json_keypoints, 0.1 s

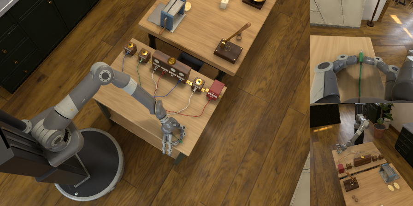R 628 -372 12, 9 -81 -58, -97 -21 15, 16, tips 0 -23 158, 30 125 157, 0 16 160, -30 125 157. Camera 310 -525 1466, 22 29 -93, 80 -59 0
{"arm": {"points": [617.7, -274.7, 80.8, 645.9, -368.3, 8.9, 610.9, -376.0, 14.3], "thumb": [0.0, -23.4, 158.0], "index": [30.3, 124.5, 157.1], "middle": [0.0, 16.1, 160.0], "ring": [-30.3, 124.9, 156.6]}}

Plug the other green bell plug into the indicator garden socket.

{"arm": {"points": [617.0, -274.9, 79.5, 640.8, -369.5, 8.2, 613.9, -375.5, 12.5], "thumb": [0.0, -18.9, 158.0], "middle": [0.0, 11.1, 160.0], "ring": [-30.3, 125.6, 155.8]}}
